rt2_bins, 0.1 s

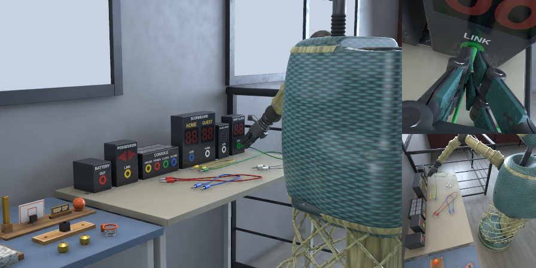R 975 -576 63, 70 12 -71, 18 -98 0, 5. Base. Camera -850 1317 515, 74 -65 -15, -66 -75 0

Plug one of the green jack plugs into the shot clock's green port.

0 126 127 128 128 128 128 255 128 128 128
